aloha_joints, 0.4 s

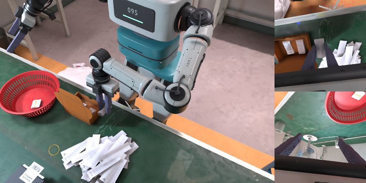R joints 103 83 -92 133 -127 93 -98, 457 -439 273, 57 -43 -70, 59 81 -1, 128. L joints 69 19 -80 108 -113 100 -88, 395 31 84, 10 2 -100, -11 99 1, 28. Torso joints 328. Base. Camera 797 526 881, -53 -41 -74, -61 79 -1
[1.210, 0.323, -1.390, 1.887, -1.979, 1.747, -1.540, 0.22, 1.795, 1.451, -1.601, 2.329, -2.217, 1.625, -1.703, 1.00, 0.328, 0.000, 0.000, 0.000]

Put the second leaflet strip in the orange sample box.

[1.258, 0.077, -1.431, 1.629, -1.981, 1.706, -1.534, 0.21, 1.794, 1.452, -1.602, 2.330, -2.220, 1.622, -1.701, 1.00, 0.329, 0.000, 0.000, 0.000]
